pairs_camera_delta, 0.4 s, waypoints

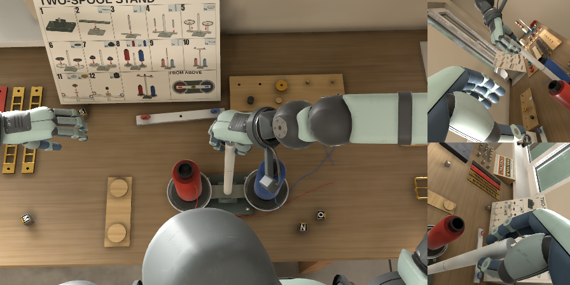R 29 8 878, 1 35 94, -90 -40 16, 17, tips 13 24 104, 21 53 105, 6 53 105, -8 35 48. L -253 -3 854, 42 22 88, -88 34 33, 45, tips 13 -11 105, 18 -68 106, 3 -68 106, -10 -69 102. Base. Camera 1935, -1 -35 -94

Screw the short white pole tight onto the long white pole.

R: position x=+0 y=-1 z=+1 rotation rx=-0.5 ry=-15.4 rz=-42.1 grip=+11 thumb thumb_x=+0 thumb_y=-4 thumb_z=+0 index index_x=-1 index_y=+7 index_z=+0 middle middle_x=+0 middle_y=+5 middle_z=+0 ring ring_x=+0 ring_y=-1 ring_z=+6 | L: position x=+0 y=+0 z=+0 rotation rx=+0.0 ry=-0.1 rz=+0.0 grip=+1 thumb thumb_x=+0 thumb_y=+0 thumb_z=+0 index index_x=+0 index_y=+0 index_z=+0 middle middle_x=+0 middle_y=+0 middle_z=+0 ring ring_x=+0 ring_y=+0 ring_z=+0 | base forward=+0 left=+0 turn_left=+0.0
